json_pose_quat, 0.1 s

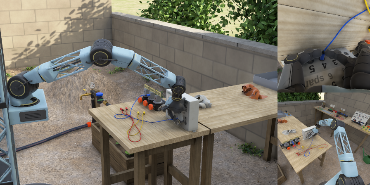R 907 -181 45, 10 40 -91, -24 90 37, 8, tips 0 -17 158, 30 111 168, 0 13 159, -30 112 167. Camera 84 -1986 883, 30 90 -32, 95 -32 0
{"arm": {"position": [0.907, -0.181, 0.045], "rotation": [0.072, -0.108, 0.972, 0.197], "gripper": 0.008, "thumb": [0.000, -0.017, 0.158], "index": [0.030, 0.111, 0.168], "middle": [0.000, 0.013, 0.159], "ring": [-0.030, 0.112, 0.167]}}

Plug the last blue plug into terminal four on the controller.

{"arm": {"position": [0.907, -0.180, 0.045], "rotation": [0.072, -0.109, 0.972, 0.197], "gripper": 0.018, "thumb": [0.000, -0.022, 0.158], "index": [0.030, 0.125, 0.157], "middle": [0.000, 0.020, 0.160], "ring": [-0.030, 0.124, 0.157]}}
